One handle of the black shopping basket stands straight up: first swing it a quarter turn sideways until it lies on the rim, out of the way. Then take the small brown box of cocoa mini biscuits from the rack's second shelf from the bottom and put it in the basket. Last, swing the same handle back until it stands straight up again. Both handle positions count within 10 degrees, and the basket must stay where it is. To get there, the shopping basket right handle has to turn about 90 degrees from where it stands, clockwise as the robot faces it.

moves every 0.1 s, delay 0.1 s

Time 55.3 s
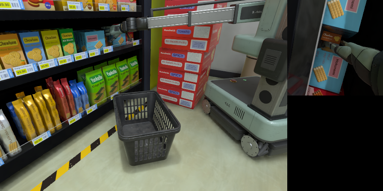C528 R454538560492539592400492495049t569588587i531646592m506657597r477648594e511514512

R530497488499498494500i507497502
R530497488499498494500i507497503
R529497488500497494500
R527497489500497495500i508497503
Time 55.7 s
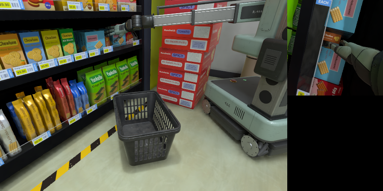C528 R462537556492541591400496493050t569588587i532647591m506657597r477648594e519511510

R525498490500497495500i508496505
R521499493501496495500i508495506
R518498495501496496500i508494506
R512492498502496496500
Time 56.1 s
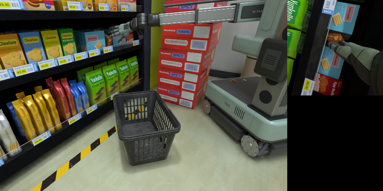C528 R469536553490541590401499489050t569588587i534647592m506657597r477648594e527509508

R508485499503496496500
R505480498504493496500
R504478494504490497500i498500500
R504480489504486497500i494503498
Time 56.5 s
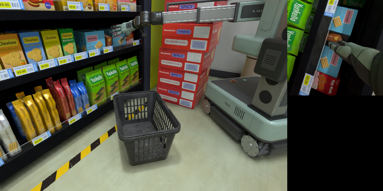C528 R471532552486539591401503483047t569588587i541642596m506657597r477648594e531505509

R504483484504484498500i494504497
R502489481502481498500
R500496479500480498500
R497502478497479498500
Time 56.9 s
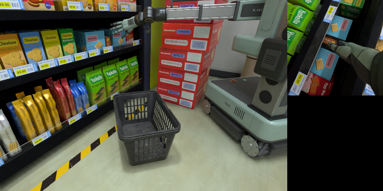C528 R472527547472537588406507467049t569588587i535646594m506657597r477648594e537502509

R495505477495479498500
R492507477494478499500
R490508477493478499500
R488509479493478499500
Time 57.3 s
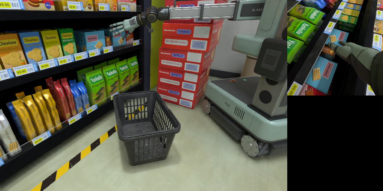C528 R469530539454542578416507447049t569588587i535646594m506657597r477648594e540502512

R487510481493478499500
R486511484493478499500
R485510485492479499500
R488507489494484500500
